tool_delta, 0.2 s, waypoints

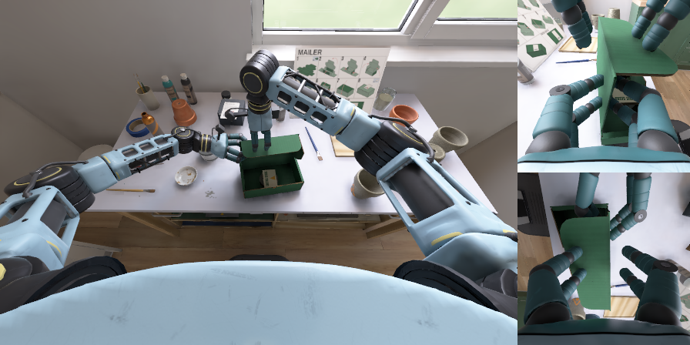R 2 430 377, 0 100 6, -13 -6 99, 52, tips 19 -36 131, 19 32 130, -19 32 131, -19 -35 131. L -35 497 386, 95 31 7, 7 1 -100, 2, tips 19 13 129, 19 -6 127, -19 -7 127, -19 9 129. Base. Head 1 60. Camera 1394, 0 86 50, 100 0 0

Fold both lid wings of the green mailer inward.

R503510459495500500518t500493500i500511500m500511500r500491499 L500501500500500499498t500489496i500514493m500518490r500479488 B500500500 E499500
